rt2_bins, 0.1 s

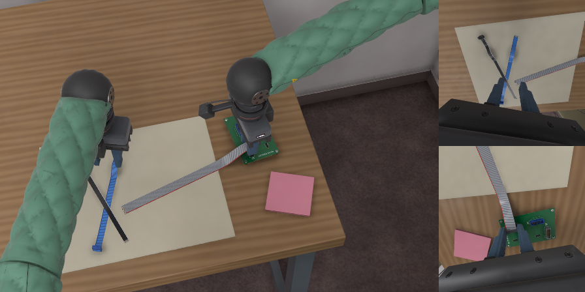R 701 -119 41, 0 0 -100, 90 -44 0, 24. L 845 129 116, 0 -1 -100, -80 -60 1, 32. Camera 163 498 1308, 38 -38 -84, -73 -69 -2

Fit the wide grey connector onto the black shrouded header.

0 128 128 126 128 128 128 255 128 128 128 128 128 128 181
